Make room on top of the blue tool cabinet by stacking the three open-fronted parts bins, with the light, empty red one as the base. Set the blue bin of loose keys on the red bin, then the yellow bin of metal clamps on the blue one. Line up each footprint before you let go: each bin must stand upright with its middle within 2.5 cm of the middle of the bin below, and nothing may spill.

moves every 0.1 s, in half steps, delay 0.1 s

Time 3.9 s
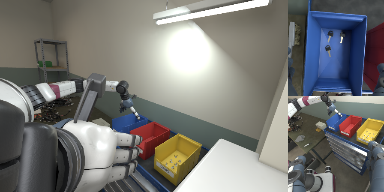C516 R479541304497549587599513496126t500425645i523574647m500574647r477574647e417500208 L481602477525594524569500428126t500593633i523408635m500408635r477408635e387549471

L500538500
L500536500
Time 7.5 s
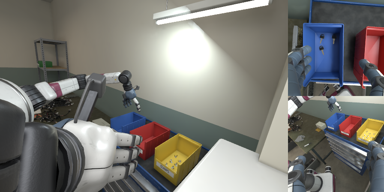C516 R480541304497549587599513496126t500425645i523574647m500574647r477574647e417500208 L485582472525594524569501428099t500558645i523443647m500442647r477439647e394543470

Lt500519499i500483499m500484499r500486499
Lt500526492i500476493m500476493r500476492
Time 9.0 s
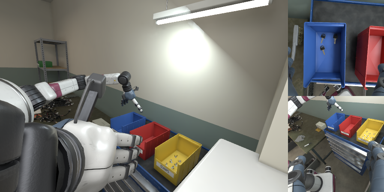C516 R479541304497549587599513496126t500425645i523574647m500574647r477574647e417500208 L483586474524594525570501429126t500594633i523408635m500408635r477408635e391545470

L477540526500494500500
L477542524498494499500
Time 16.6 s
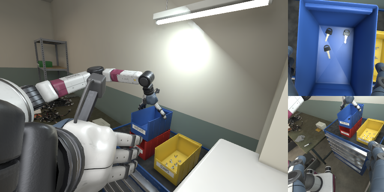C516 R479541304497549587599513496126t500425645i523574647m500574647r477574647e417500208 L518579439524594525572500431126t500592634i523409636m500408635r477406634e429527451

Li500499499r500502501
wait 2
L498490499
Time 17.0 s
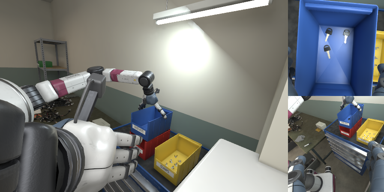C516 R479541304497549587599513496126t500425645i523574647m500574647r477574647e417500208 L518579439524594525572500431126t500593633i523408635m500408635r477408635e429527451

L501478498
L508456490
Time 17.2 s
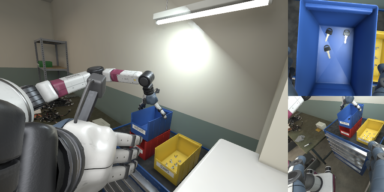C516 R480541304497549587599513496126t500425645i523574647m500574647r477574647e417500208 L518577439524594525572500431126t500593633i523408635m500408635r477408635e429527450

L520442479
L542440457
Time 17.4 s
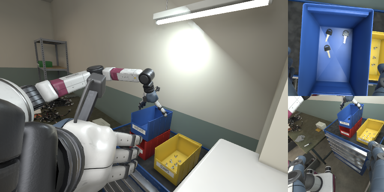C516 R479541304497549587599513496126t500425645i523574647m500574647r477574647e417500208 L519572438524594525572500431126t500593633i523408635m500408635r477408635e431524448

L556452441
L541474455
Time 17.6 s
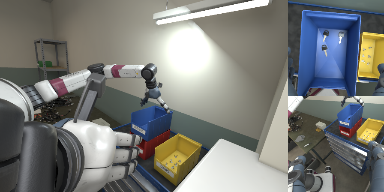C516 R479541304497549587599513496126t500425645i523574647m500574647r477574647e417500208 L524566433524594525572500431126t500593633i523408635m500408635r477408635e437521441

hold
hold
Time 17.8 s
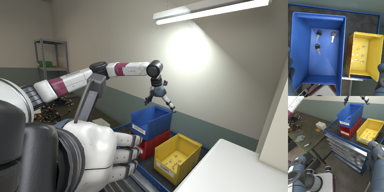C516 R480542304497549587599513496126t500425645i523574647m500574647r477574647e417500208 L527564429523594525572500431126t500593633i523408635m500408635r477408635e438520438

hold
L501500498500502500500
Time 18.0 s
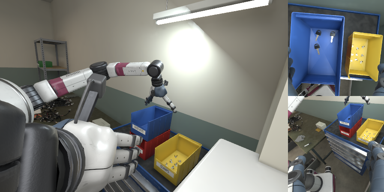C516 R479541305497549587599513496126t500425645i523574647m500574647r477574647e417500208 L527564429524594525572500431126t500593633i523408635m500408635r477408635e438520438

hold
hold
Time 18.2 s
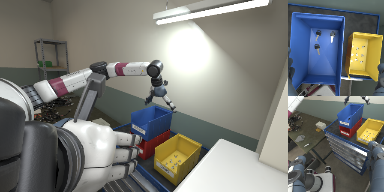C516 R480541304497549587599513496126t500425645i523574647m500574647r477574647e417500208 L527564429524594525572500430126t500593633i523408635m500408635r477408635e438520438

L501498503
L509498499
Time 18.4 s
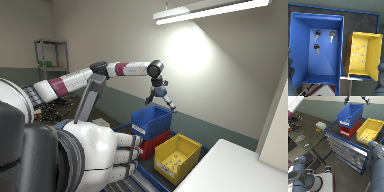C516 R479541304497549587599513496126t500425645i523574647m500574647r477574647e417500208 L527564429524594525572500430126t500593633i523408635m500408635r477408635e438520438

L520496492502500501500
L532494486
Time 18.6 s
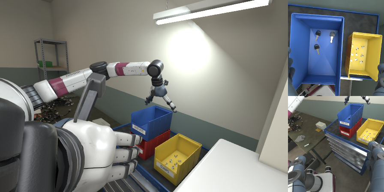C516 R479541304497549587599513496126t500425645i523574647m500574647r477574647e417500208 L529564429524594525572500430126t500593633i523408635m500408635r477408635e440520436

L544492481503500499500
L551492475503500499500
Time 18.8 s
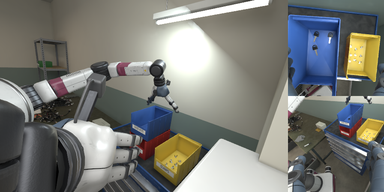C516 R479541304497549587599513496126t500425645i523574647m500574647r477574647e417500208 L532563427523594525572501430126t500593633i523408635m500408635r477408635e444520431

L555492468503500499500
L556496458503500499500
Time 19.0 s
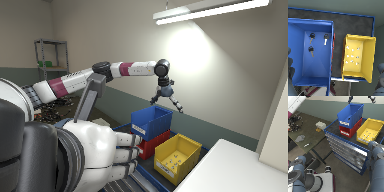C516 R479541304497549587599513496126t500425645i523574647m500574647r477574647e417500208 L538562424524594526572501430126t500593633i523408635m500408635r477408635e449520423

L554498451503502497500
L548500446
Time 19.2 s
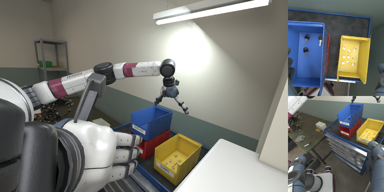C516 R479541304497549587599513496126t500425645i523574647m500574647r477574647e417500208 L544562420524593527572502430126t500593633i523408635m500408635r477408635e454522413

L539502446501502496500
L532504448501502498500
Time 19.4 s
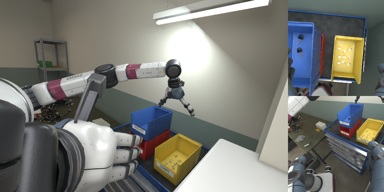C516 R479541304497549587599513496126t500425645i523574647m500574647r477574647e417500208 L549562414525593527571501430126t500593633i523408635m500408635r477408635e457524403

L523508451501502498500
L515510454501502498500
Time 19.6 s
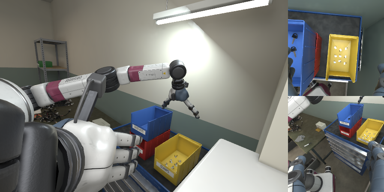C516 R479541304497549587599513496126t500425645i523574647m500574647r477574647e417500208 L552562408525593526570501429126t500593633i523408635m500408635r477408635e460527393

L511506468501502498500e505518449
L506506477e504514463
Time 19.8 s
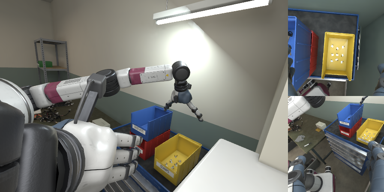C516 R480541304497549587599513496126t500425645i523574647m500574647r477574647e417500208 L553563404526593526570501428126t500593633i523408635m500408635r477408635e461528388

L503504486e502508482
L501502496500500500500e501504492
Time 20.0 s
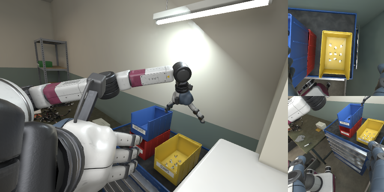C516 R479541304497549587599513496126t500425645i523574647m500574647r477574647e417500208 L554564401527593526570500428126t500593633i523408635m500408635r477408635e461529385

hold
hold
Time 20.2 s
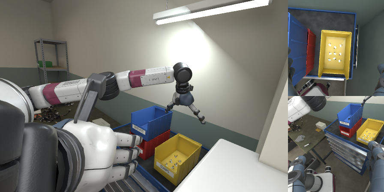C516 R479541304497549587599513496126t500425645i523574647m500574647r477574647e417500208 L554564401527593526570500428126t500593633i523408635m500408635r477408635e461529385

hold
L504516495e497500528
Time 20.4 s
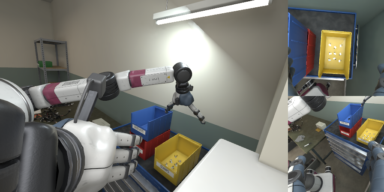C516 R479541304497549587599513496126t500425645i523574647m500574647r477574647e417500208 L554564401527593526570500428126t500593633i523408635m500408635r477408635e461529385

L507538492
L515562488498500499500
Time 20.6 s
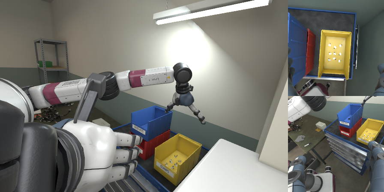C516 R479541304497549587599513496126t500425645i523574647m500574647r477574647e417500208 L554566401527593526569500428126t500593633i523408635m500408635r477408635e461530389

L516578482
L513586487
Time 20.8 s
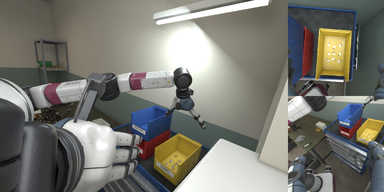C516 R479541305497549587599513496126t500425645i523574647m500574647r477574647e417500208 L556573399527593526570500428126t500593633i523408635m500408635r477408635e462534387

L502588501
L492586512
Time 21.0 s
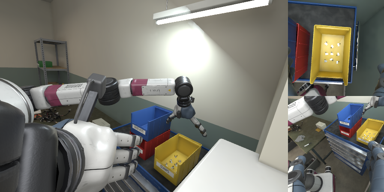C516 R480542304497549587599513496126t500425645i523574647m500574647r477574647e417500208 L557583398527593526570500428126t500593633i523408635m500408635r477408635e462538393

L486578516
L488558511
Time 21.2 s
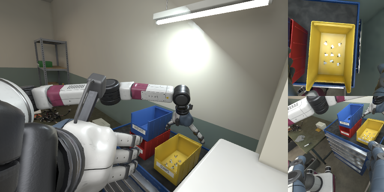C516 R479541305497549587599513496126t500425645i523574647m500574647r477574647e417500208 L556592400527593526570500428126t500593633i523408635m500408635r477408635e461540400

L491536508
L494518504
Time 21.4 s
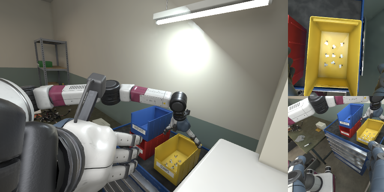C516 R480541304497549587599513496126t500425645i523574647m500574647r477574647e417500208 L554597400527593526570500428126t500593633i523408635m500408635r477408635e461541403

hold
hold
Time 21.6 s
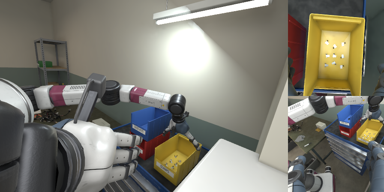C516 R479541304497549587599513496126t500425645i523574647m500574647r477574647e417500208 L554599401527593526570500428126t500593633i523408635m500408635r477408635e461541404

hold
hold
